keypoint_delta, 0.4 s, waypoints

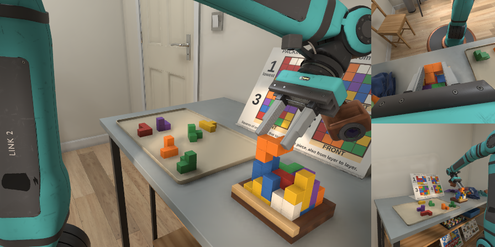R 152 169 388, -60 71 -37, -53 0 85, 43. Camera 321, 0 35 94, 100 0 0

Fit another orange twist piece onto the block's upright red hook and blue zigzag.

R500513501497499502502499494
